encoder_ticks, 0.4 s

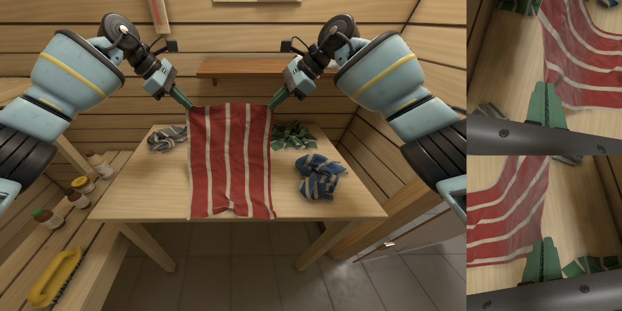R joints 120 21 -56 54 -88 89 -60, 690 -125 1054, 17 55 -81, 98 0 21, 2. L joints 120 23 -57 54 -87 90 -62, 691 143 1055, 18 -55 -82, -98 0 -22, 2. Torso joints 356. Base. Head 0 42. Camera 215 0 1263, 74 0 -67, 0 -100 0
3412,2286,1409,2668,1049,3063,1365,2,3416,2307,1402,2665,1061,3067,1344,2,356,0,0,2048,2047,2525

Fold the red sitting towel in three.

3410,2288,1409,2671,1049,3062,1366,0,3416,2308,1402,2667,1061,3067,1345,0,356,0,0,2048,2046,2525
